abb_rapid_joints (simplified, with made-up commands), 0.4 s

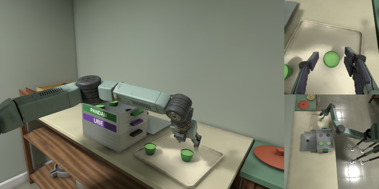R joints -4 100 96 77 117 89 -93, 867 -293 92, 58 21 -79, 33 -95 -1, 64. Torso joints 618. Base. Camera 265 -701 485, 63 73 -27, 76 -64 2
MoveAbsJ [-3.9,100.4,95.7,77.2,116.6,88.7,-92.9], v10, fine, tool0;
g_MoveTo 63.8;
Set_torso [618.5];
Set_base [0.0,0.0,0.0];

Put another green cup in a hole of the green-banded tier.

MoveAbsJ [-4.2,99.8,96.0,77.6,117.1,88.1,-93.4], v20, fine, tool0;
Set_base [0.0,-0.2,0.0];
